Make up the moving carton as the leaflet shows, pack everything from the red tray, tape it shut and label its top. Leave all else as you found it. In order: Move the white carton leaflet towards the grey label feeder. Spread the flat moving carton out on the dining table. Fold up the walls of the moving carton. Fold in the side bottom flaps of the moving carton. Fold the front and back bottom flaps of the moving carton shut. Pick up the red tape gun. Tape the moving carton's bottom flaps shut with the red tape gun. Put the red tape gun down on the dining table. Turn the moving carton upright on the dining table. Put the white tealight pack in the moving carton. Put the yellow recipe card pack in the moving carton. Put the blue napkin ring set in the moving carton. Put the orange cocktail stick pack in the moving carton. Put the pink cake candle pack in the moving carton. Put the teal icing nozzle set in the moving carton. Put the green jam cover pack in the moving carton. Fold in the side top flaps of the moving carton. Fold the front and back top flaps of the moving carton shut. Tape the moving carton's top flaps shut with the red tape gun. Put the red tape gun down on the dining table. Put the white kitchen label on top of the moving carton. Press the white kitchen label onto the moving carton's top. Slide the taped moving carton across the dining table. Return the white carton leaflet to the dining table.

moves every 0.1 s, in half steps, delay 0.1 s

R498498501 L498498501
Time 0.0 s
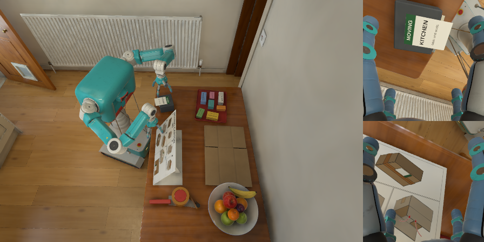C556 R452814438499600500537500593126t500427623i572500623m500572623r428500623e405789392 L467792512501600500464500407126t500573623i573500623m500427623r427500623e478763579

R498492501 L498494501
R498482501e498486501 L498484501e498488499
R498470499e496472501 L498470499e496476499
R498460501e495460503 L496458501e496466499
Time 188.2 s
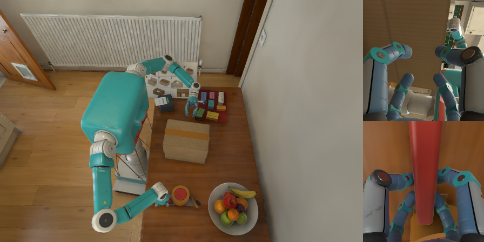C556 R473837323501600500569499572027t500481620i521500622m500522622r480500622e417758285 L518803463483521404567431473044t500528623i528500623m500471623r471500624e472770557

R499520502i462502471r539502467
R500518500i462502471r539502467
R498514499500502500500t500513493i478501488m500475485r523501486
Rt500501500i499500500m500500501r501500500
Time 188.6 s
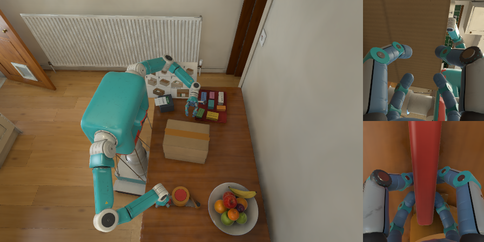C556 R473842323502600500569499572028t500481621i521500622m500522622r480500622e417761286 L518803463483521404567431473044t500528623i528500623m500471623r471500624e472770557

Rt500499499i501500500m500501500r499500500
Rt500498499i502500500m500503500r497500500
Rt500498499i503500500m500503500r496500500
Rt500492501i509500500m500509500r490500500
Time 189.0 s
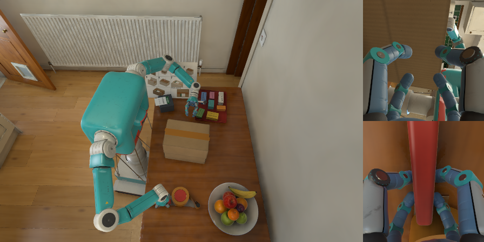C556 R473842323501600500570499572033t500478621i523500622m500524622r478500622e417761286 L518803463483521404567431473044t500528623i528500623m500471623r471500624e473770557

R500498500t500487502i513500501m500512501r486500501
Rt500488502r489500501
Rt500494501i506500500m500505500r494500500
Ri502500500
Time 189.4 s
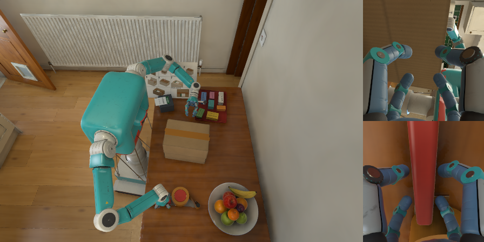C556 R473842323501600500570499572057t500465623i535500623m500535623r465500623e417761286 L518803463483521404567431473044t500528623i528500623m500471623r471500624e473770557

hold
hold
hold
hold
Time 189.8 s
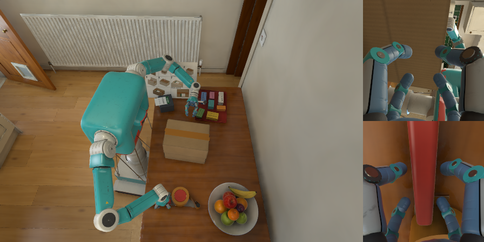C556 R473842323501600500570499572058t500464623i536500623m500536623r464500623e417761286 L518803463483521404567431473044t500528623i528500623m500471623r471500624e473770557

R500496500
hold
hold
hold
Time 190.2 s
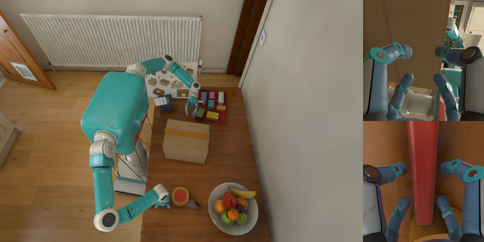C556 R473842323501600500570499572058t500464623i536500623m500536623r464500623e417761286 L518803463483521404567431473044t500528623i528500623m500471623r471500624e473770557

R498454499 L499502498
R498412499502500499500 L498506493
R501406498511500499500 L498506491
R500422500523502498500t500503500i496500500m500497500r503500500 L498506491
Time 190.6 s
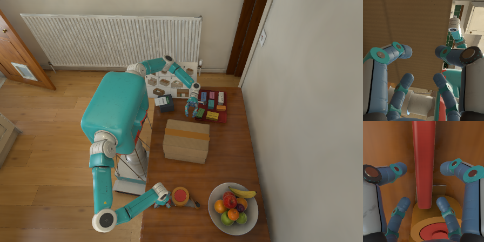C556 R473831323502600502570497572058t500464623i536500623m500536623r464500623e415752284 L518805462483521404567431473044t500528623i528500623m500471623r471500624e473771556

R505434505532502498500t500504500i495500500m500496500r504500500 L499508489
R510444515534502499500t500504500i495500500m500496500 L496508491
R521458529536504497500t500504500i495500500m500496500r504500500 L498506491
R527472536536504497500t500503500m500496500r504500500 L498506491
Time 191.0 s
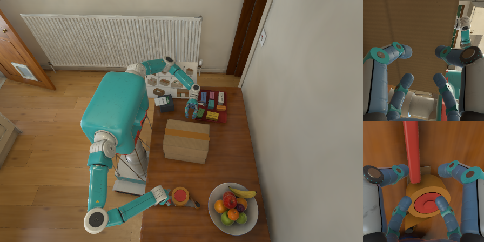C556 R475818325503598521571483569051t500468623i532500623m500533623r467500623e412745283 L518806460483521404567431473044t500528623i528500623m500471623r471500624e473773555

R530482541536504497500t500503500i495500499m500496500r504500500 L499506489
R531488546536504497500t500511497i483500494m500483495r517500495 L498508491
R532492548536504497500t500502499i496500499m500496499r504500499 L498508491
R533496546536504497500t500498501i505500501m500503501r497500501 L498508491
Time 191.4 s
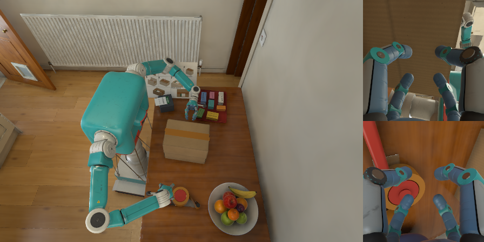C556 R482814336507587550573462557033t500476621i521500620m500522621r478500621e414751284 L518809458483521404567431473044t500528623i528500623m500471623r471500624e474775553

R531496546536504497500i509500503 L498508491
R531496546536504497500r495500502 L498508493
R531496548536504497500 L497508495
R532496548536504497500e519550520 L497510495
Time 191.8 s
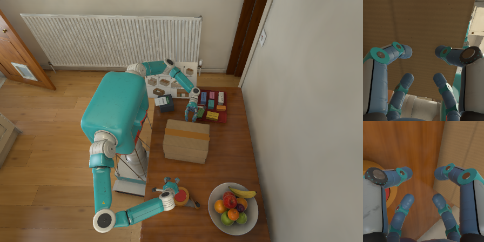C556 R490813347510570571573447542042t500472623i528500623m500528623r472500623e418763287 L517811456483521404567431473044t500528623i528500623m500471623r471500624e474776552

R531498548536504497500 L498510493
R528500549536504497500 L498510493
R526502551536504497500 L497510495
R526504551536504497500 L497510495
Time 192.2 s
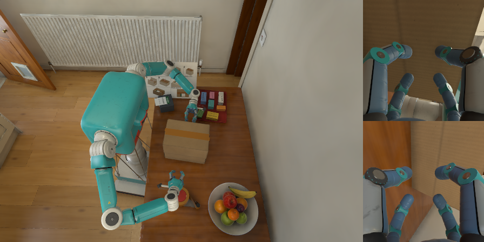C556 R497813358513548587573436524043t500472623i528500623m500528623r471500623e422775293 L517814455483521404567431473044t500528623i528500623m500471623r471500624e474778550

R521508553536504497500 L498510493
R516514556534504499500 L498510493
R515520568523504498500 L497508495
R512524576513502499500e522540541 L497508495
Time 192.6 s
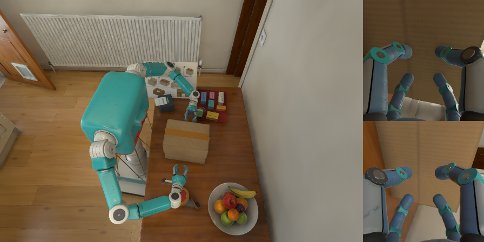C556 R501814368516526595573432507043t500472623i528500623m500528623r471500623e424786301 L517816454483521404567431473044t500528623i528500623m500471623r471500624e474779549

R507516552
L498500499
hold
R498496499
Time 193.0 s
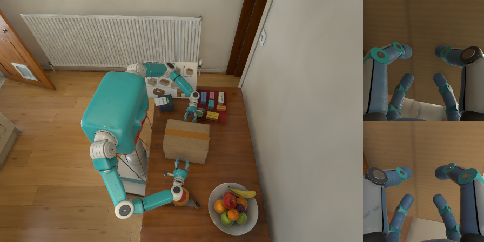C556 R503818379517521596572431502043t500472623i528500623m500528623r471500623e427791306 L517818453483521404567431473044t500528623i528500623m500471623r471500624e474780548

R499496504 L499498498
R503498519 L497498481
R505498535 L493496465
R505496535 L492496467
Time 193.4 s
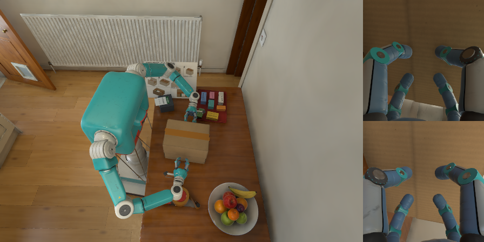C556 R504818382517521596573431502043t500472623i528500623m500528623r471500623e429792308 L516818450483521404567431473044t500528623i528500623m500471623r471500624e475781547

R503496526 L494498476
R502498521 L494498478
R501498519 L495496480
R501498513 L497496487
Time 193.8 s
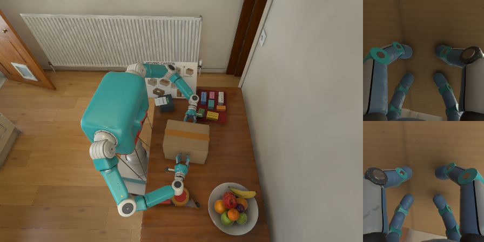C556 R505818387517521596573431502043t500472623i528500622m500528623r471500623e430793309 L515818445483521404567431473044t500528623i528500623m500471623r471500623e477782545

hold
Rm500501501 Lt500501501
hold
R499494510502500499500i502500502 L494494490498500501500t500502501
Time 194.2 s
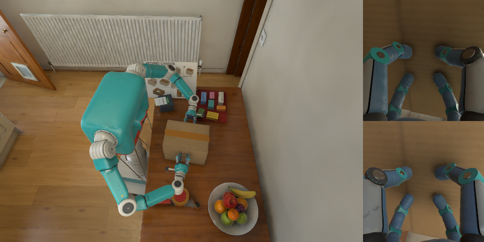C556 R505818387517521596572431502043t500472623i528500622m500528622r471500623e430793310 L516818445483521404567431473044t500528623i528500623m500471623r472500623e477782545

R499480510511500497500 L494480490487500503500
R499464510522500496500m500502501 L494464490478502504500r499500500
R499460512527500501500i503500502 L494460490475502510500
R499462512526500509500i504500502m500502501 L495462488477500516500t500502501
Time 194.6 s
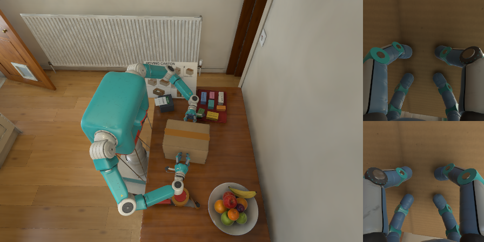C556 R505813388518510598571430494043t500472623i527500622m500528623r471500623e429797312 L515813444483510402569430481044t500528623i528500623m500471623r472500623e474786543

R499466510519500522500e504500501 L494466490489500526500
R500468508512500532500i505500502e508486488 L494466492501502534500
R500468508509500536500t500499500m500502501e509482484 L496466493505502536500
R500468508507500537500i505500502 L496468493504502538500t500502500
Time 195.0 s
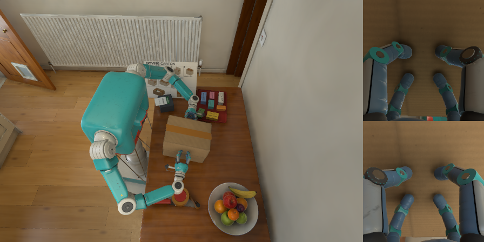C556 R505807388517500598583446486043t500472623i527500623m500529623r472500623e429795311 L515807444484501401583445486044t500529623i528500623m500471623r471500623e475784545

R498472508507500537500 L494472492504502538500
R498478508507500537500i506500502 L494476492505502536500
R498480506507500537500t500499501 L496478491505502536500
R500482506507500537500e504496499 L496480491506502539500t500501501
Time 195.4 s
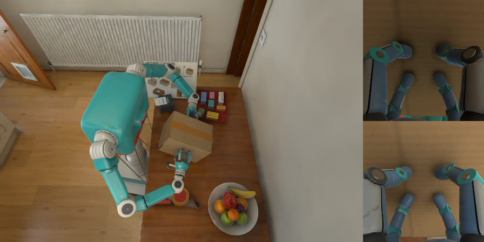C556 R505802388518500598594471483044t500472623i528500623m500529623r472500623e430791307 L515802444484501401594471484045t500529623i529500623m500471623r471500623e477780547

R500482506508500538500e504498501 L496480493506502539500i501500501
R500484508508500538500e505494497 L496482493504502538500
R500488506507500537500i506500501r499500500e504500501 L496486491504502538500
R500492506507500537500e503504505 L494492490505504536500
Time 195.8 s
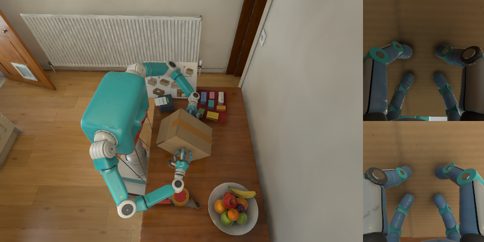C556 R505799388517500598598500483044t500472623i528500624m500529624r472500623e431790307 L516799444484501401599500484045t500529623i529500623m500471623r471500623e479776548

R500494506507500537500m500501500e506498502 L496492491505504536500
R502494507507500537500r498500501e505500504 L496492491504502538500
R502498507506500539500e502506507 L496496491504502538500
R500500506507500537500 L494498490504504538500
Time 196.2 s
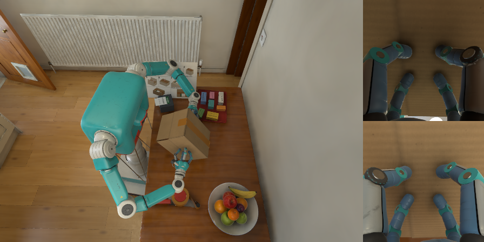C556 R506799388517500598596524483044t500471623i530500624m500529623r472500623e431790307 L516799443484501401596524485045t500529623i528500623m500471623r471500623e481774547

R500502506507500537500t500499500i503500501 L496498491504504538500
R503502505507500537500e502506507 L497498489504502538500
R502502507507500537500 L497500489504502538500t500500501
R500502506507500537500i502500501 L496500491505504536500t500500501
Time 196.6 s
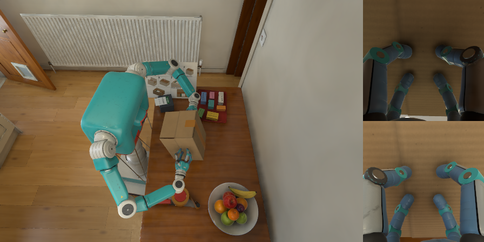C556 R506800387517500598583554485045t500471623i530500624m500529623r472500623e431790307 L517800443484501401583554487045t500529623i529500623m500471623r471500623e483771547

R502502507507500537500e502506507 L496498491505504536500t500499500
R502502507507500537500t500501500i502500500 L497498489504502538500t500499500
R500502506507500537500i501500500 L497500489504502538500
R500502506507500537500m500501500e502506507 L497500489504504538500
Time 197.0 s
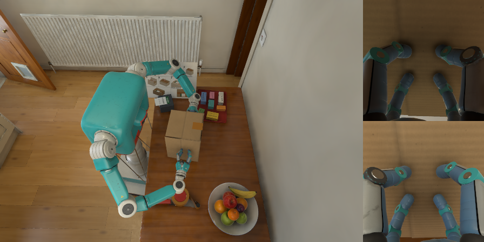C556 R507801387517500598565575488045t500471623i530500623m500529623r472500623e432790307 L517801443484501401565576490045t500530624i529500623m500471623r471500623e485770546

R502504507508500538500m500500501 L497498489504502538500t500499499
R502504507508500538500m500500501e504506507 L496498491504502538500
R502502507507500537500i500500501m500499500r497500501e504504507 L496498491504502538500
R502502507507500537500i498500500e499510510 L497500489504502538500t500498500
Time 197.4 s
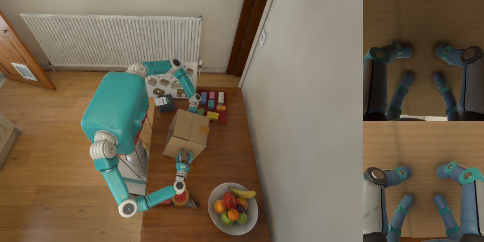C556 R507803387517500598541591493045t500471623i531500623m500529624r472500623e432791308 L518803442483501401541591494045t500530623i529500623m500471623r471500623e487768545

R500502506507500537500 L497502489505502536500i499500500
R500504508506500539500 L496502491504502538500r500500501e514494487
R500506508507500537500e502508509 L496502491504502538500e514494485
R500508506507500537500i498500500e498514514 L497504489504502538500r501500501e511498484
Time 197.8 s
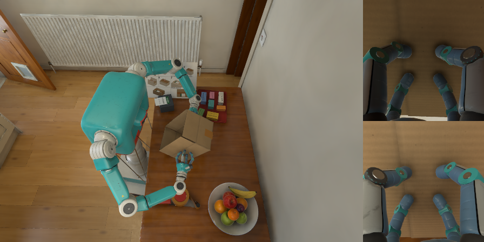C556 R508804386517501598513599497044t500472623i530500623m500529623r470500623e432792309 L518804442483501401514599499044t500529623i529500623m500471623r471500623e489766543

R500510506507500537500r499500501e502506509 L497508489505502536500e511502484
R500510508507500537500 L497508489505502536500
R500510508508500539500i499500500e502508509 L496508491504502538500
R500510508508500539500r500500501e501510513 L496506491504502538500
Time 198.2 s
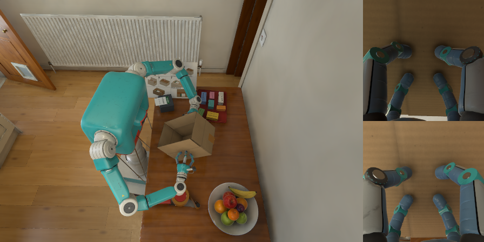C556 R508807386517500598486599502043t500472623i529500623m500528623r470500623e432793310 L518807442483501401486599503044t500528623i529500623m500471623r471500623e491766541

R500510508507500537500m500501500r501500501e504504507 L496506491505502536500
R500508508507500537500e502506509 L494506490505502536500
R500510508507500537500r502500501e501512513 L494508490504502538500i501500500
R500510508507500537500 L494508490504502538500
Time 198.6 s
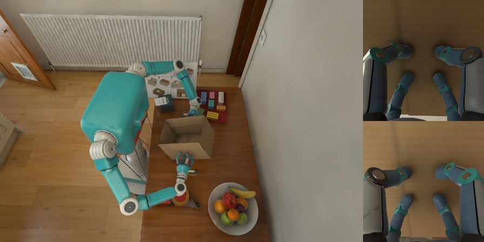C556 R508809386517500598462592507044t500472623i528500623m500529623r469500623e432794311 L519810442483501401462592507044t500528623i528500623m500471623r471500623e492765539

R500510508507500537500 L494506490505502536500
R500510508505500536500r503500500e502504507 L494506490505502535500t500501500
R498518508497502532500e498506506 L494514490511500528500
R498526506487502525500e501496496 L496522493519500520500
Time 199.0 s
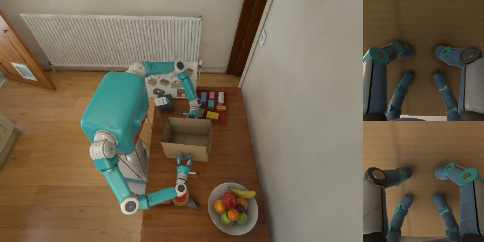C556 R508813386517501599436576510044t500472623i528500623m500529623r470500623e432795312 L519813442483502401436576512044t500528623i528500623m500471623r471500623e493765537

R499528504475502516500 L495526495527502507500r502500500
R499526504466500509500t500499500i501500500 L497526497534502499500i501500501r501500500
R499526504465500507500m500499500 L495526496535502495500r500500499
R496528505467500506500r498500501 L495526495531502494500
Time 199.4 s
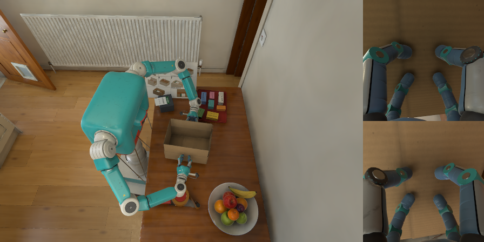C556 R508820385517522596427569497044t500472623i528500623m500529623r474500623e435789308 L519820443483522404433569527043t500529623i528500622m500473622r472500624e496759537

R498526506479500502500r497500501 L496526493520502495500m500498502
R498522506t500498501 L496522493509500498500i502500501m500496502r499500500
R498512508r494500502 L496510493
R496506507498500501500r494500502 Lm500495502
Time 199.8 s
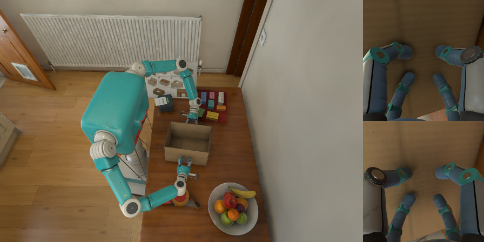C556 R508826384517533593426567490043t500472623i529500623m500528623r475500622e436788307 L519826443484534407434567535042t500529623i528500623m500474622r472500623e497758535

Rr493500502 Li503500501m500494502
R497504510498498501500t500499501
R498502508r493500502 L497500495502502499500i503500502m500493503
R496502499r492500502 L502498517506508491500
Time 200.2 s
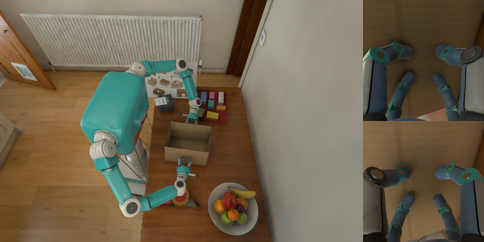C556 R508826384517534593426567489044t500471623i529500623m500528623r474500623e436787307 L519826443484534407435567535042t500529623i528500623m500474622r471500623e497758535

R494500490 L507494537511514482500t500504500i508500501m500488502r495500500
R495496480t500501500r496500501 L511484542518520472500t500513500i513500499m500484499r487500500
R495494474r502500499 L509474534522526465500t500517500i516500499m500485499r483500500
R495494474r504500499 L510468525523528461500i512500499m500490499
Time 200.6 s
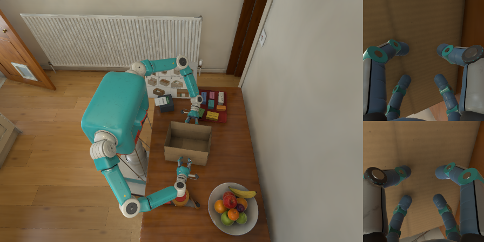C556 R507826382516534593426566488045t500470624i529500623m500528623r467500624e435787306 L520825450480543412447571547058t500534623i535500624m500463624r467500623e498751536

R494492476 L509466521523528461500
R495486482 L509462521523528461500
R495480486 L508462517523526461500i501500500
R497476489 L508462517523526463500
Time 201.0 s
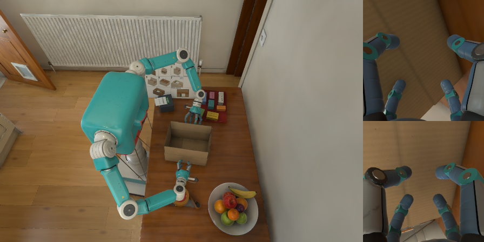C556 R506824377516534593426566488044t500471624i529500623m500528623r471500624e433785303 L523818455480566428485571569080t500547623i547500623m500453623r454500623e501731534

R497476489 L508464517523528463500
R497476489 L508464517525528461500
R497474489 L507464519525528463500
R496474491 L510468538521534470500
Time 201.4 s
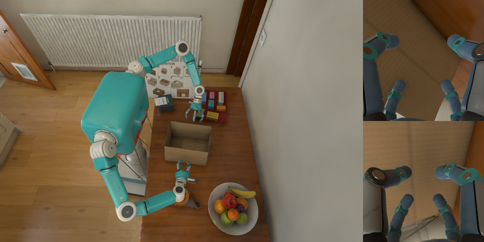C556 R506819374516534593426566488044t500471624i529500623m500528623r471500624e432782301 L525811459488582444520557580081t500547623i547500623m500453623r454500623e500714529

R498474493 L513474559521538477500
R499472498 L515476573522540479500e480474519
R497472495 L514474570522542481500e479488532
R498472493 L514476570520542481500e478494535
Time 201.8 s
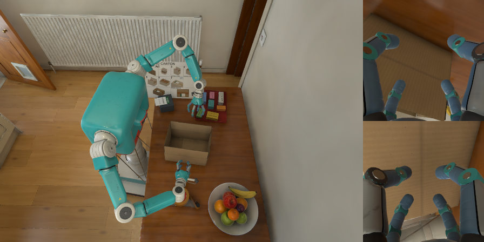C556 R506815373516534592426566488044t500471624i529500623m500528623r471500624e431780299 L528806471490591459548540578081t500547623i547500623m500453623r454500623e497708531

R499472496 L514476570520540481500e477498537
R497472495 L514476570522540481500e475498537
R497472495 L514476572520542481500e474500536
R497474495 L514476576514546485500e472508540
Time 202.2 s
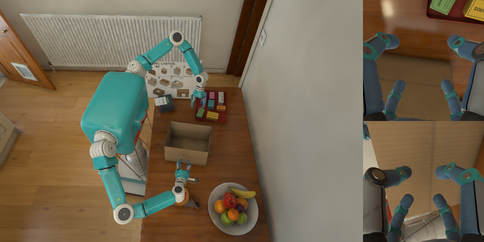C556 R506809372516534593426566488044t500471624i529500623m500528623r471500624e431777297 L531801487494597477575520564081t500547623i547500623m500453623r454500623e492707539

R497474495 L517474581511548491500
R497474495 L520472586508548494500
R497474495 L518472586508548494500
R498472493 L518474586508548494500
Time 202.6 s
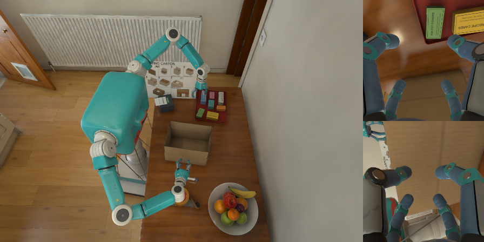C556 R505803370516534592426566488044t500471624i529500623m500528623r471500624e430773295 L536795507496599488595507530081t500547623i547500623m500453623r454500623e484708549

R498472493 L518472586506550493500
R499472496 L518472586506550493500
R497472495 L519472584508550494500
R497474495 L518472586508550494500
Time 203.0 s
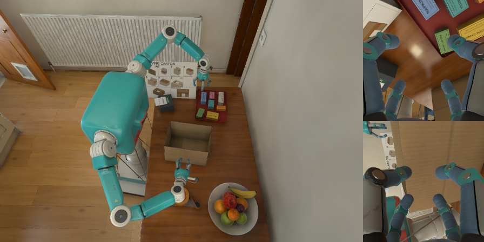C556 R505798369516534593426566488044t500471624i529500623m500528623r471500624e430770293 L540790527498600495600502494081t500547623i547500623m500453623r454500623e479710555

R497476495 L516474579508546494500
R499482498 L509484550505528495500
hold
L500498500500502500500
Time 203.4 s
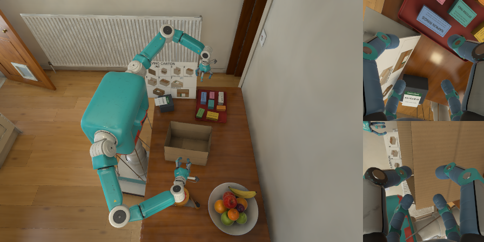C556 R505794368516534592426566488044t500471624i529500623m500528623r471500624e430769292 L543786540500600500595500468081t500547623i547500623m500453623r454500623e476710557

hold
hold
R498500499
R498508499e498514499 L498508499e499520504
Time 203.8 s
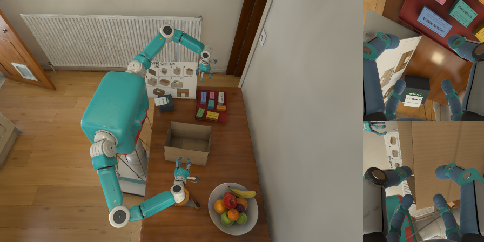C556 R505794368516534593426566488044t500471624i529500623m500528623r471500624e430769292 L543786540500600500595500467081t500547623i547500623m500453623r454500623e476710557

R498524499e497538503 L499524498e496554514
R498540501e496556505 L498540499e497578518
R499548502e496562507 L499548502e498582516
R500548500e496562507 L498548501e498578514
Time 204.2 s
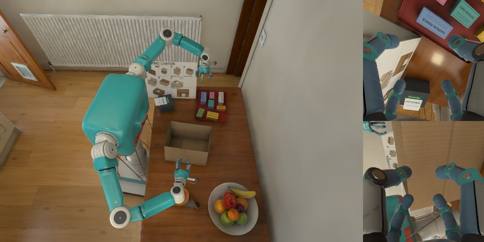C556 R505801368516534593426566488044t500471624i529500623m500528623r471500624e429779293 L543793540500600500595500468081t500547623i547500623m500453623r454500623e476725560

R501540498e496556505 L498540501e497572512
R498526499e498548501 L498526499e497566510
R498508501e498530499 Le498548508
hold
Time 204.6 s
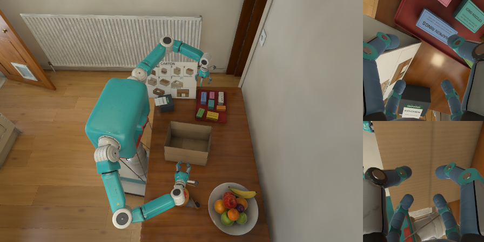C556 R505809368516534593426566488044t500471624i529500623m500528623r471500624e429790294 L543801540500600500595500468081t500547623i547500623m500453623r454500623e475739562

L499496502
hold
hold
L501498498
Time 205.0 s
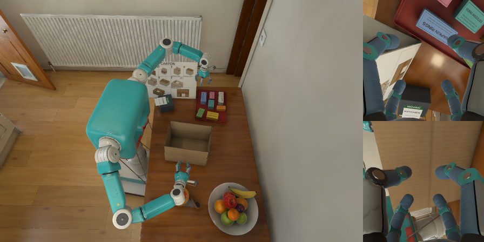C556 R505809368516534593426566488044t500471624i529500623m500528623r471500624e429789294 L543801540500600500595500468081t500547623i547500623m500453623r454500623e475739562

R498498499 B498500491
L498498499 B495500474
R494498498 L496498499 B491500455
L499496498 B489499443
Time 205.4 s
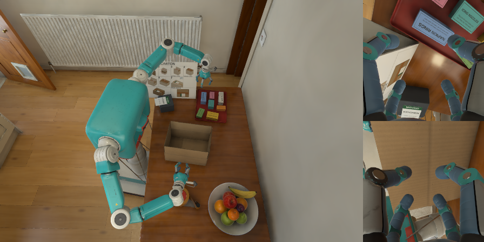C556 R501809365520534592425566492044t500471624i529500623m500528623r471500624e418789294 L547801534500600500593500463081t500547623i547500623m500453623r454500623e481739559

R499498498500502500500 B488497436
R501498498 L501498496500502500500 B488496435
B489495439
B492493451
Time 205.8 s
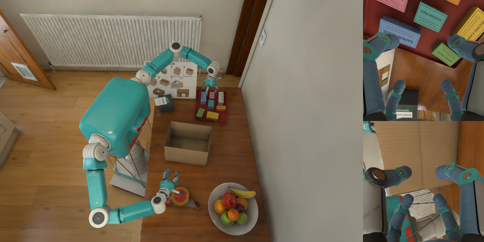C556 R486809355533534588425566503044t500471624i529500623m500528623r471500624e397789296 L556801516500600500587500450081t500547623i547500623m500453623r454500623e493739551

B495491467
L501500502
hold
R499496504 L496496505500498500500
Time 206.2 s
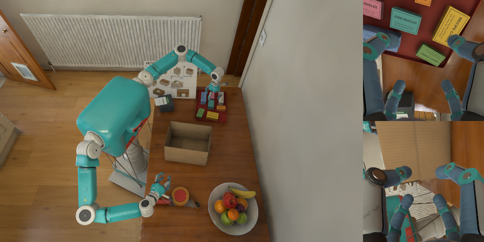C556 R477809350541534585425566509044t500471624i529500623m500528623r471500624e383789299 L560801505500600500582500443081t500547623i547500623m500453623r454500623e501739545

hold
hold
hold
hold
